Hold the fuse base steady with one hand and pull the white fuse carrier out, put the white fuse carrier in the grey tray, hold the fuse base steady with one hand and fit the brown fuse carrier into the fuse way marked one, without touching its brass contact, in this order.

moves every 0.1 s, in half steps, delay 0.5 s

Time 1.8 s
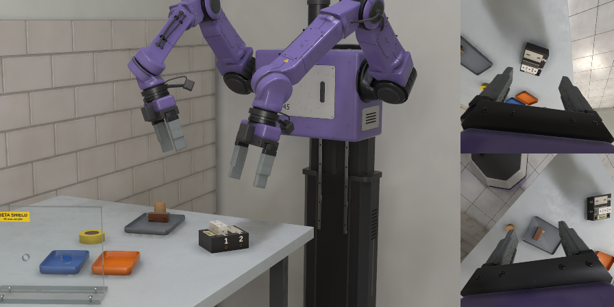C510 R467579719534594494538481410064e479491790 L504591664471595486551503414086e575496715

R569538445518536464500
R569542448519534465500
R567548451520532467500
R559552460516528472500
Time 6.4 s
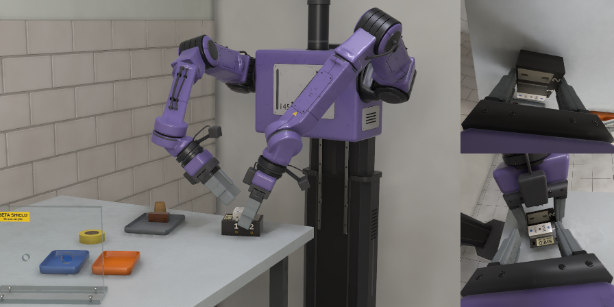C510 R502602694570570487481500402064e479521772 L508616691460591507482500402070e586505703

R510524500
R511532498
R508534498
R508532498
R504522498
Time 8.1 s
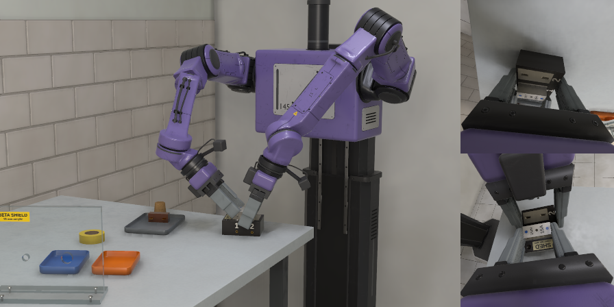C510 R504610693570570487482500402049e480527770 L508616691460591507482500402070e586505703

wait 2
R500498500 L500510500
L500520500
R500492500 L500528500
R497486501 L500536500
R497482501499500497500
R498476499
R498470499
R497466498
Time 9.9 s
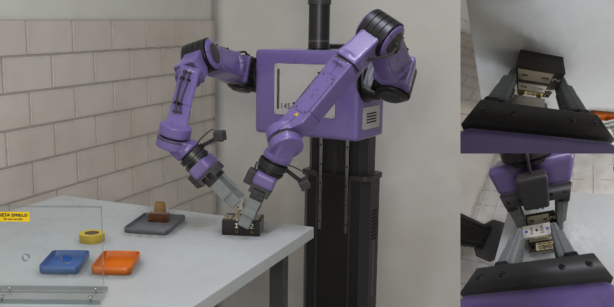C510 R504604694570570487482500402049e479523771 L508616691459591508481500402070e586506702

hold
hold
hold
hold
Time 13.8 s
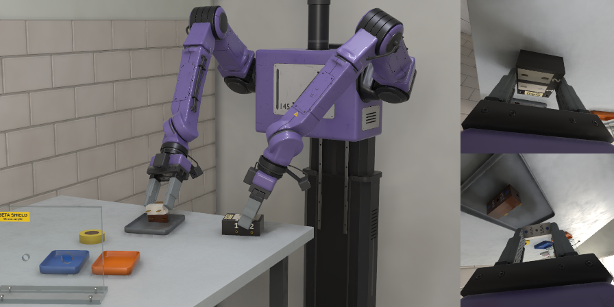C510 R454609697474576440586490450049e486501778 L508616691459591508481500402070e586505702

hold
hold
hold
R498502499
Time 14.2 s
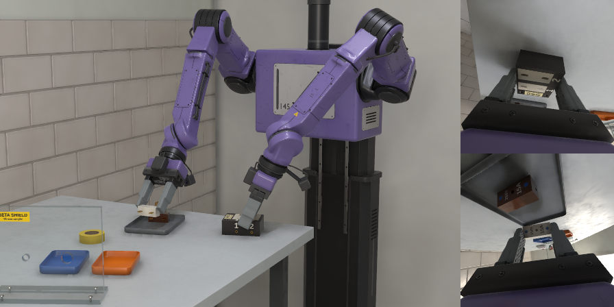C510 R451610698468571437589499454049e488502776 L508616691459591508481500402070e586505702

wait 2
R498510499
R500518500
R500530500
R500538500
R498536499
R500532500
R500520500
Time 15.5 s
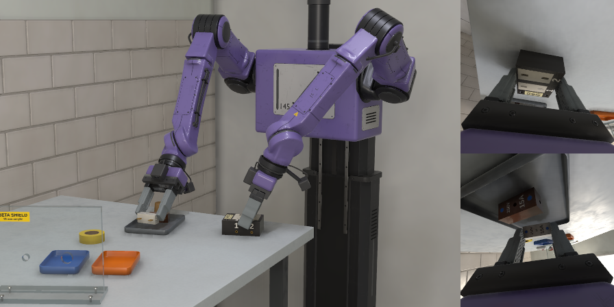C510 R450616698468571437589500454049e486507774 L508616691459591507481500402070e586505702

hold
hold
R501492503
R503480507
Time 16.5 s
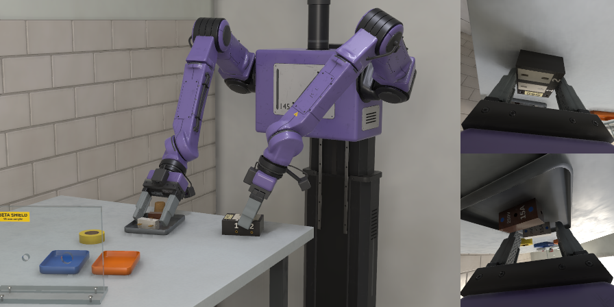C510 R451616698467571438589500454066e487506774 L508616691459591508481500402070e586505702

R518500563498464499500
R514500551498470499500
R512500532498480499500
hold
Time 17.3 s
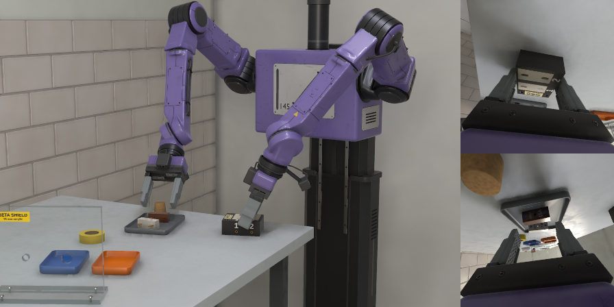C510 R455611714485571431598500479066e468498792 L508616691459591508481500402070e586505702

R498508496
R497514491
R496526485
R494532484
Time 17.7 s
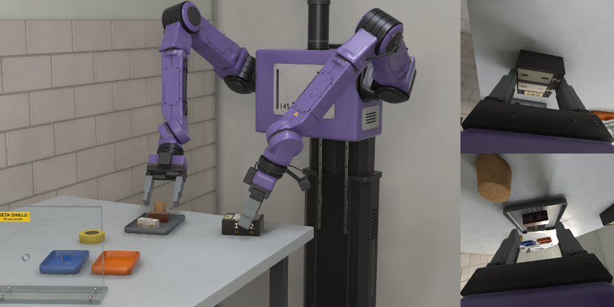C510 R456611716488571430598500483066e466498794 L508616691459591507481500402070e586505702

R496534485
R497532491
R499526494
R499518497
hold
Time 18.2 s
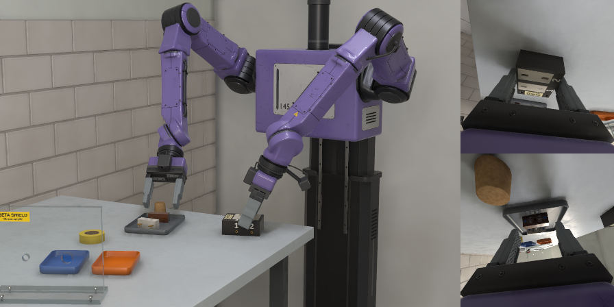C510 R455613714488571430598500483066e466501792 L508616691459591507481500402070e586505702

hold
hold
R498500499500500500460
R498500499500500500460
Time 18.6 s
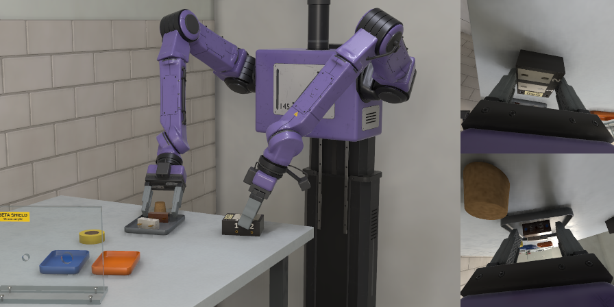C510 R455617713488571430598500483066e465504790 L508616691459591508481500402070e586505702

R498500499500500500460
R499500497500500500490
R499500497500500500490
R501502498500500500490
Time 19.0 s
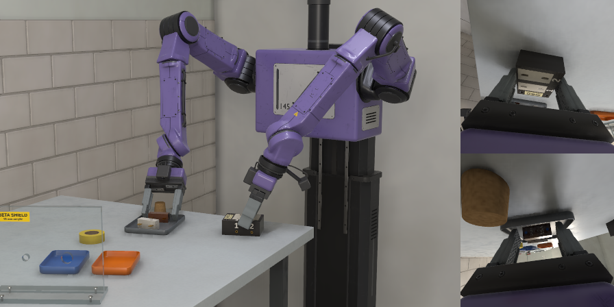C510 R455618713488571430598500483066e465505789 L508616691459591507481500402070e586505702

R500502500
hold
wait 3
R498486499
R501470498
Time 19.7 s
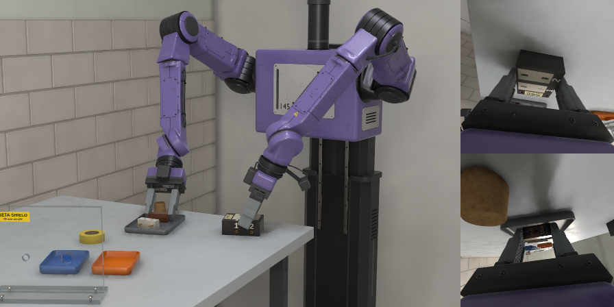C510 R455618713488571430598500483049e465505789 L508616691460591507481500402070e586505702

R505452496502502494500
R511444495503504488500
R518450491506510477500
R528464488508514467500
R536478483511518459500
R540486481513520456500
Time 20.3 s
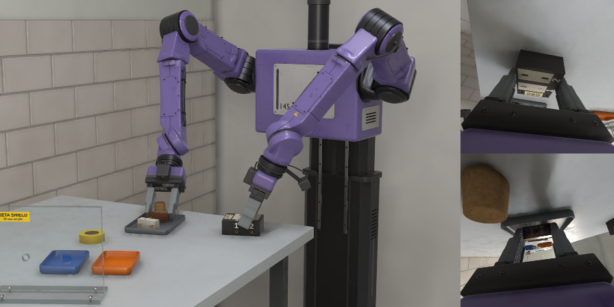C510 R455616713488571430598500483049e465502791 L508616691460591508481500402070e586505702

R541488482514522454500
R542488480517524454500
R541488482517524454500
R541488482519524455500
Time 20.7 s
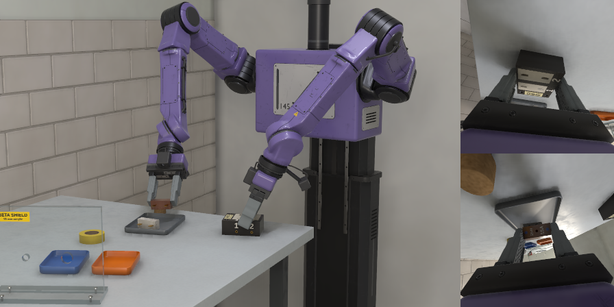C510 R458609712493574433597489477049e464498795 L508616691460591507481500402070e586505702

R541488482519524457500
R541488482519524457500
R542488480521524459500
R543488483522524457500
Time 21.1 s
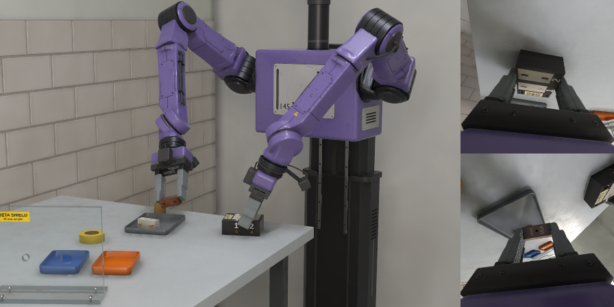C510 R464607709503579439588469464049e463499796 L508616691460591508481500402070e586505702

R543488483524526458500
R543488483524526458500
R541490482524526461500
R541492482526526462500
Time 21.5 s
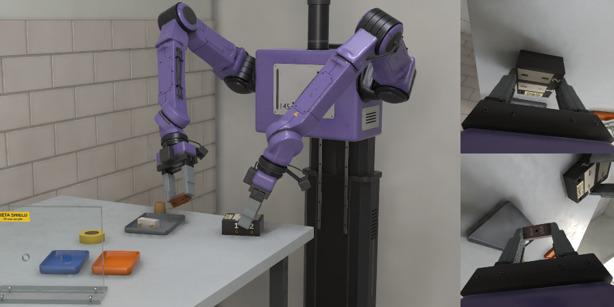C510 R471605707514583446574455450049e464500795 L508616691460591507481500402070e586505702

R541496482528524463500
R541498482529526461500
R541500482530526463500
R541502482530526463500
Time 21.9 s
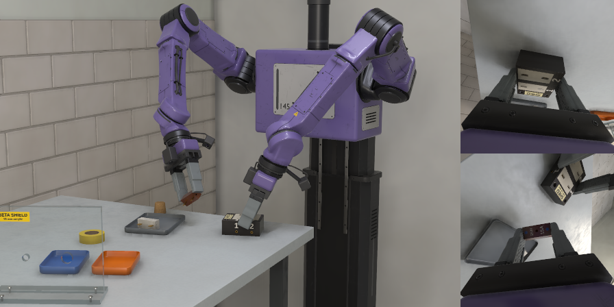C510 R477603704526585454555447435049e466501792 L508616691460591507481500402070e586505702

R543502483531524465500
R543502483531524465500
R541500482532524466500
R540502484534524468500
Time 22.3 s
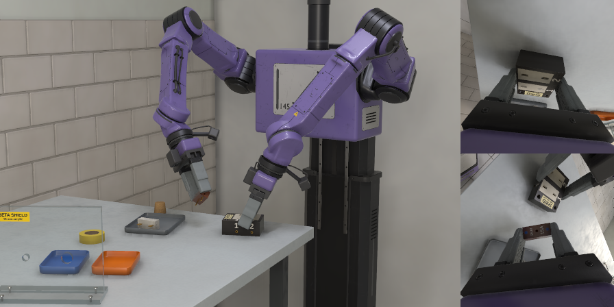C510 R483602702537584462535449421049e468504787 L508616691460591508481500402070e586505702

R540500484534524468500
R540500484536524469500
R541500482537524470500
R541500482537522470500
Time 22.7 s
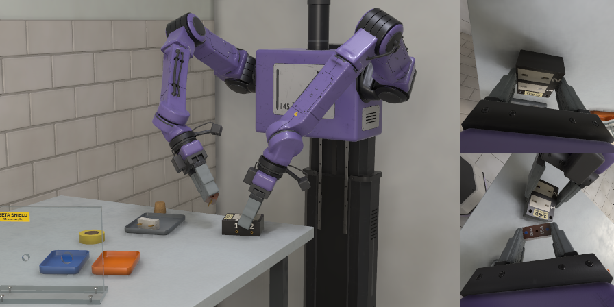C510 R490602699548582470515458410049e470508782 L508616691460591507481500402070e586505702

R540504484536520471500
R536508486534518475500
R530514489524514482500
R523518491515510488500
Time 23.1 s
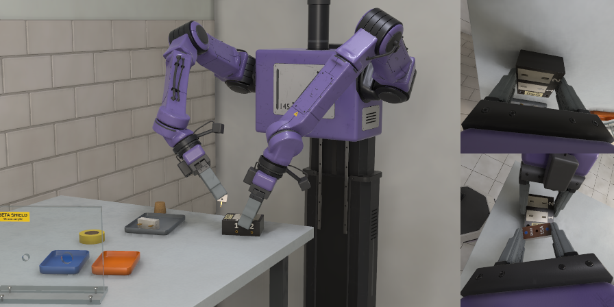C510 R496602697559578478497475403049e472514778 L508616691460591507481500402070e586505702

R513516495
hold
hold
hold
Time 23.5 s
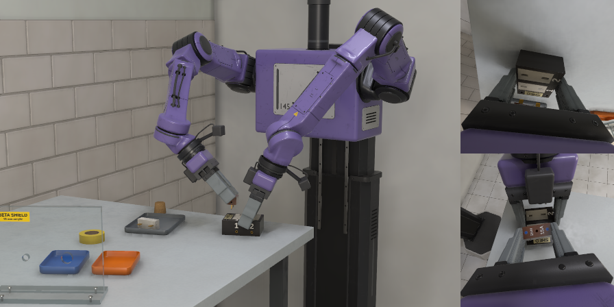C510 R502603694568572485484495401049e475522774 L508616691460591507481500402070e586505702

hold
R499504497 L501504498
R501510498 L501502498
R501516498
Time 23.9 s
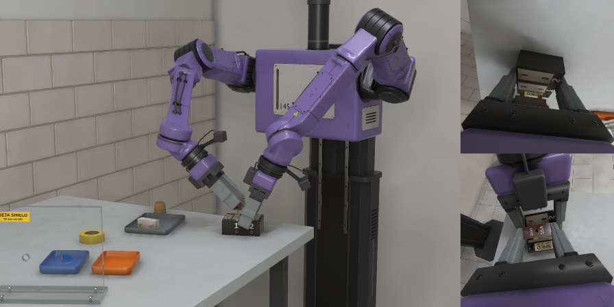C510 R504605694570571487481500402049e475524773 L508616691460591507481500402070e586505702

R501520498
R500520500 L500500500
R500516500
R500512500
hold
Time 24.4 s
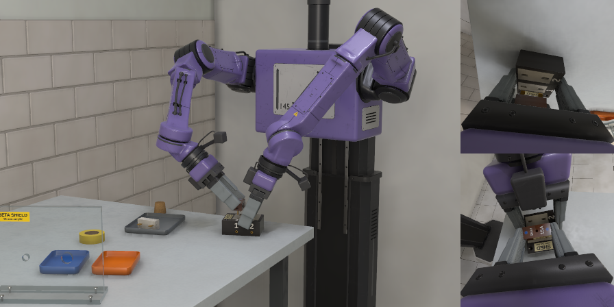C510 R504606693570570487481500402049e476525773 L508616691460591508481500402070e586505702

hold
R500506500501500503500
hold
hold
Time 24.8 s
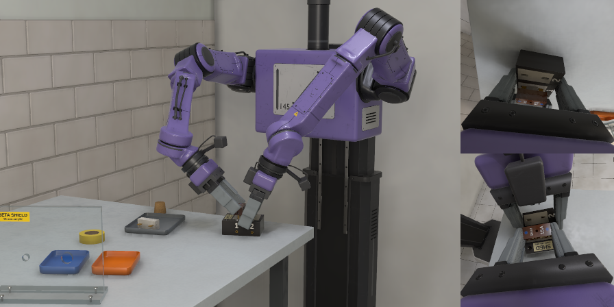C510 R504608693570570487481500402049e476527772 L508616691460591507481500402070e586505702

R501516498
R503526499501500503500
R503538499
R506542499
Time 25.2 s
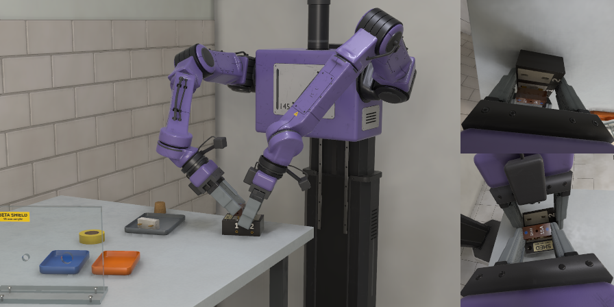C510 R504608693570570487482500402049e476527772 L508616691460591507481500402070e586505702

R506544499501502506500
hold
R503522499502500504500 L500502500
R500508500502500501500 L500504500
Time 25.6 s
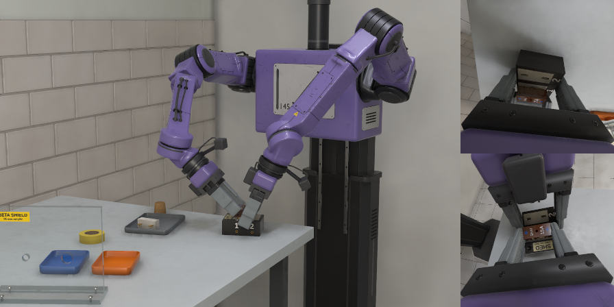C510 R504609693570570487482500402049e476528772 L508616691460591507481500402070e586505702

R498500499 L500506500
R497494501501500498500
R497492501
hold
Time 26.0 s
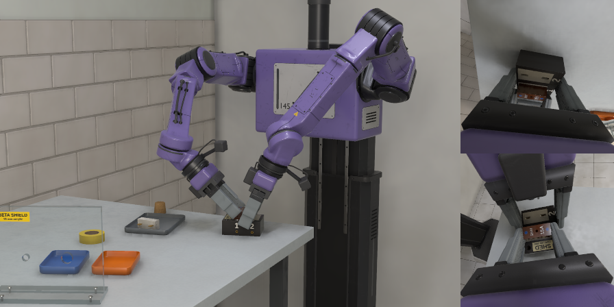C510 R504610693570571487482500402049e476529772 L508616691460591507482500402070e586506702

hold
hold
R500496500
R500500500500500500517
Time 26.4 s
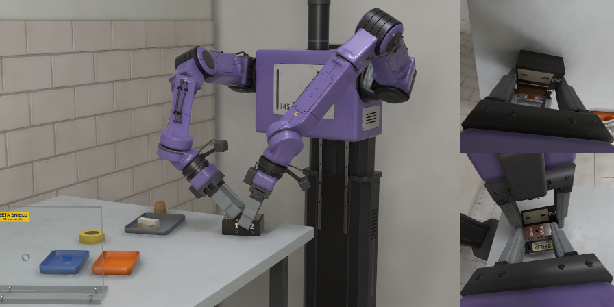C510 R504610693569571487482500402049e476529772 L508616691460591507482500402070e586505702

hold
hold
hold
hold
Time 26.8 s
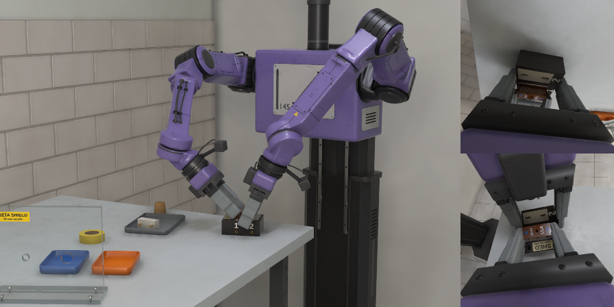C510 R504610693569571487482500402049e476528772 L508616691459591508481500402070e586505702

R497494501
R494484501
R491468503
R485454504 L501506498
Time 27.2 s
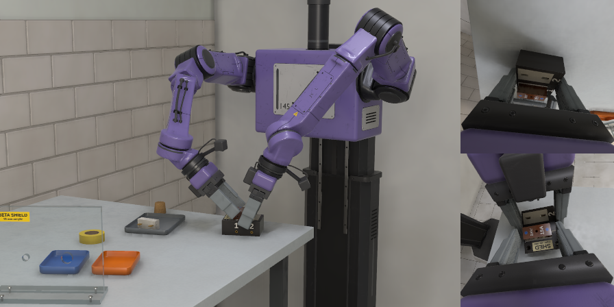C510 R504610693569571487482500402066e476528772 L508616691460591507481500402070e586505702

R473442511 L498502489501494498500
R462436520 L492498476499486497500
R460440523 L483496454501472496500
R461450525 L475496437501462496500
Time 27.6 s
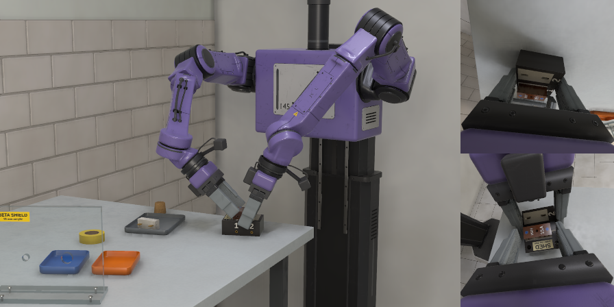C510 R504608694569571487482500402066e476527772 L508616691460591507481500402070e586505702

R473466518501502498500 L470496424499454497500
L467498417498450499500
L468498413498448499500
R500498500500500500500 L466498414499448502500
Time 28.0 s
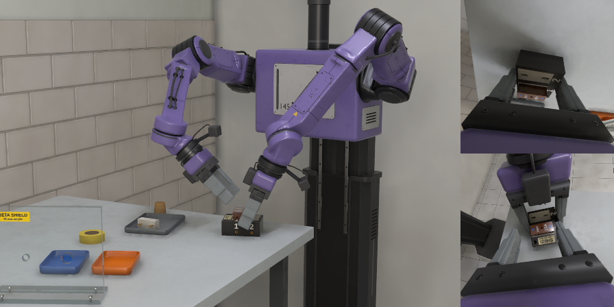C510 R499599696569571487482500402066e473520776 L507616688460592505487500401070e584505703

L467500417499450502500
L470502424498454503500
R500500500 L476502440498464503500
L482504456498474503516
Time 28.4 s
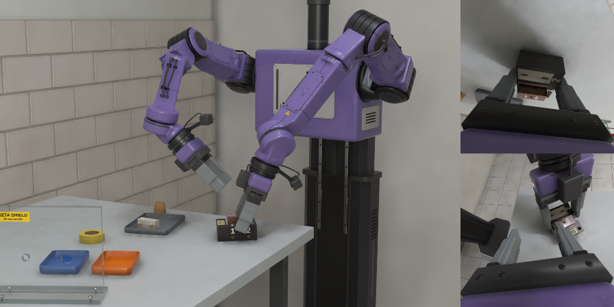C510 R496595698570571486481500402066e471516778 L502616677462592496512500401070e577507706

L489502473
hold
hold
hold
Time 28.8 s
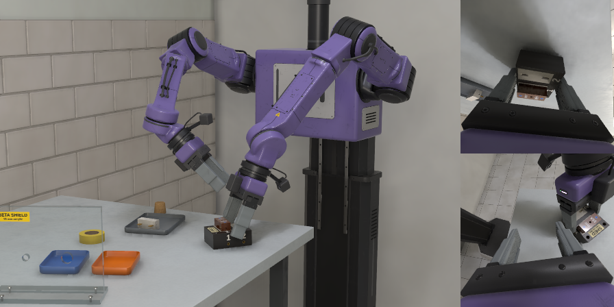C510 R496595698569571486481500402066e471516778 L498616665463592486535500406070e571510708

L502490501
L502476501
L506454502
L508432503
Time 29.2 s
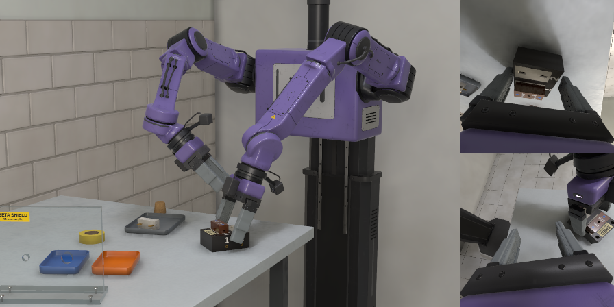C510 R496595698569571487481500402066e471516778 L496616662463591483541500409086e569512709

L513408506
L518394510
L518398510
L516414508
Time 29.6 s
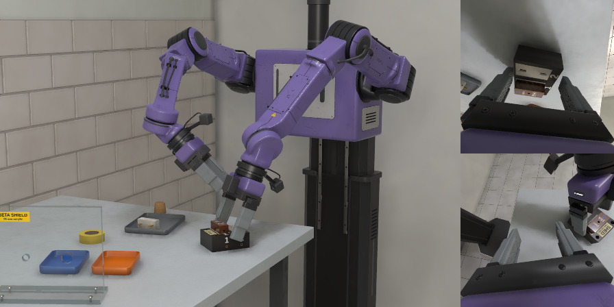C510 R496595698569571487481500402066e471516778 L497614662463591483541500409086e569510709

L511444505
hold
hold
hold
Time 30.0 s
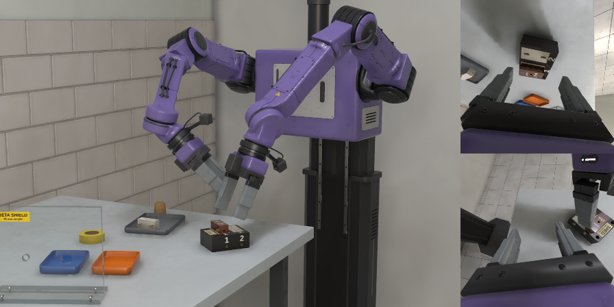C510 R496595698570571487481500402066e471516778 L499599663463591483541499409086e574500712

hold
hold
hold
hold
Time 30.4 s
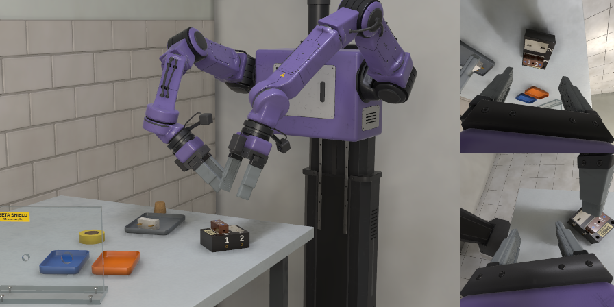C510 R496595698569571487481500402066e471516778 L500592663463591483541499409086e577495714

R501498503
hold
hold
hold
R500500500
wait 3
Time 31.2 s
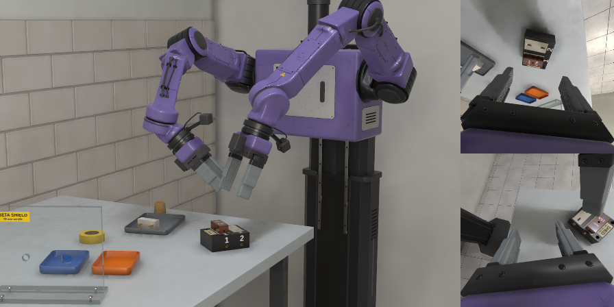C510 R496595698569571487481500402066e471516778 L500592663463591483541500409086e577495714

hold
hold
hold
hold
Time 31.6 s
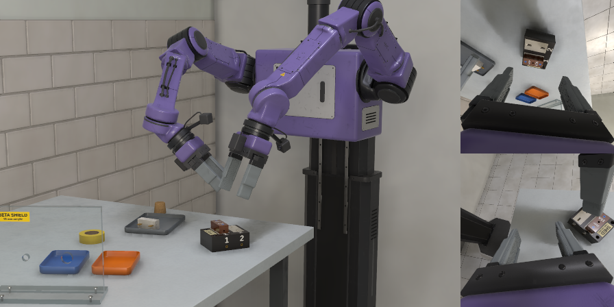C510 R496595698569571487481500402066e471516778 L500592663463591483541500409086e577495714

hold
hold
hold
